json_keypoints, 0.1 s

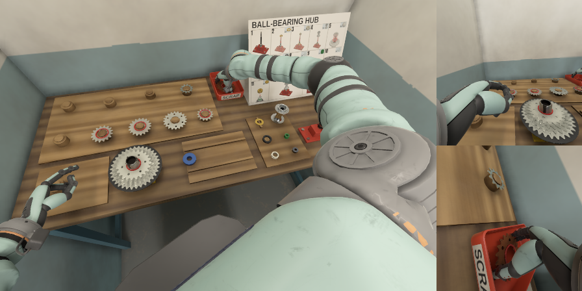R 588 -470 19, -2 -27 -96, 99 9 -4, 77, tips 13 9 106, 19 97 100, 3 100 105. L 389 110 137, 16 -69 -71, -98 -5 -18, 0, tips 28 -65 80, 24 -92 102, 4 -34 54. Base. Camera 94 -43 579, 41 -34 -84, -58 -81 5
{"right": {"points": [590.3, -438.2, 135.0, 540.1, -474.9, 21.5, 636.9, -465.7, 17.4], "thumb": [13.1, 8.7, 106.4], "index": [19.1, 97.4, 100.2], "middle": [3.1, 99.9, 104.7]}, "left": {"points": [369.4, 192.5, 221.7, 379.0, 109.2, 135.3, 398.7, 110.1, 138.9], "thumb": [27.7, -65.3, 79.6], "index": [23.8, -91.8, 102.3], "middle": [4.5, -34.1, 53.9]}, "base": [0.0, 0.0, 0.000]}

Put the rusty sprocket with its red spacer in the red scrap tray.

{"right": {"points": [589.7, -439.5, 135.4, 547.0, -474.6, 21.2, 629.3, -466.4, 17.8], "thumb": [13.2, 15.9, 105.9], "index": [18.0, 94.7, 101.3], "middle": [3.3, 96.3, 105.9]}, "left": {"points": [369.2, 192.7, 221.6, 378.9, 109.4, 135.3, 398.6, 110.3, 138.9], "thumb": [27.5, -65.6, 79.8], "index": [24.2, -91.3, 102.5], "middle": [4.4, -34.1, 53.8]}, "base": [-0.1, 0.0, 0.000]}
